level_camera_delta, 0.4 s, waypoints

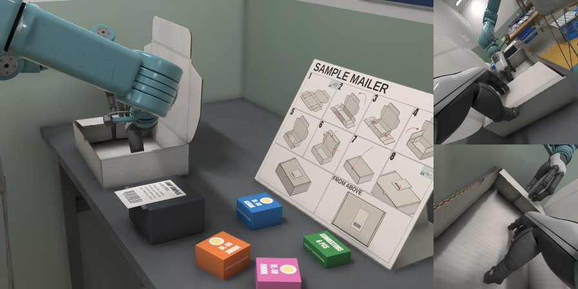R -190 521 1253, 1 100 0, -27 0 96, 74, tips 15 -13 121, 15 107 123, 6 43 75. L -257 448 1413, 9 97 -23, -51 25 82, 46, tips 17 -21 124, 21 -82 125, 4 -82 125. Base. Camera 533, 0 36 93, 100 0 0

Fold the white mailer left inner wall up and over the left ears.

R500512499502500501485t498506501i501505497m500500500 L501502500500500500508t500507500i500500500m500500500 B500500500
